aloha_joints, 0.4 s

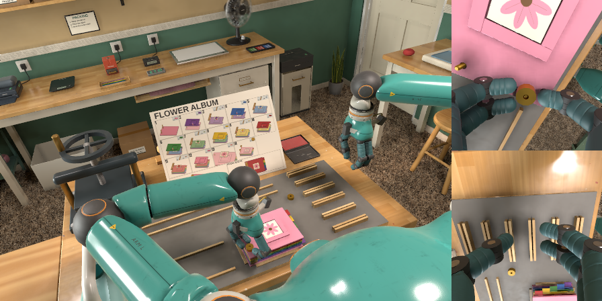R joints 92 83 -68 111 -77 91 51, 430 -292 1029, 1 1 -100, -100 1 -1, 30, tips 0 -24 145, 12 23 146, -12 23 147. L joints 92 52 -75 127 -91 85 -64, 337 82 935, 1 -1 -100, -93 -36 0, 21, tips 0 20 130, 12 -18 131, -12 -18 131. Torso joints 471. Base. Camera -157 262 1638, 78 -23 -59, -35 -93 -10
[1.613, 0.901, -1.304, 2.210, -1.593, 1.487, -1.123, 0.17, 0.000, 0.020, 0.130, 0.012, -0.018, 0.131, -0.012, -0.018, 0.131, 1.600, 1.448, -1.181, 1.940, -1.352, 1.585, 0.883, 0.23, 0.000, -0.024, 0.145, 0.012, 0.023, 0.146, -0.012, 0.023, 0.147, 0.471, 0.000, 0.000, 0.000]

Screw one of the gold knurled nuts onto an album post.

[1.611, 0.895, -1.302, 2.206, -1.593, 1.495, -0.322, 0.17, 0.000, 0.020, 0.130, 0.012, -0.018, 0.130, -0.012, -0.018, 0.131, 1.598, 1.447, -1.182, 1.939, -1.353, 1.584, 0.882, 0.24, 0.000, -0.024, 0.145, 0.012, 0.023, 0.146, -0.012, 0.023, 0.147, 0.471, 0.000, 0.000, 0.000]
